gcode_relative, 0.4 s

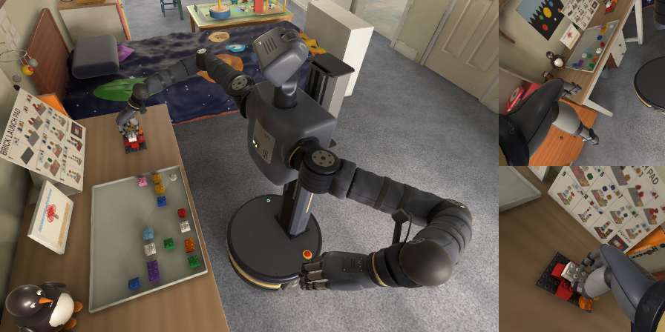R 507 -532 59, -1 -2 -100, 100 -9 -1, 14, tips 18 26 124, 17 66 125, 6 44 63, -10 43 56, -22 41 51. L 223 470 284, 0 0 -100, -71 70 0, 96, tips 15 12 123, 21 -106 124, 4 -106 125, -13 -107 122, -28 -104 102. Base. Camera 499 571 902, -33 -58 -74, -88 48 2

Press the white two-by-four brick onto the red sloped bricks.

T1 G91 G1 X-0.4 Y-0.4 Z-11.9 A0.0 B0.0 C0.0 S0.1
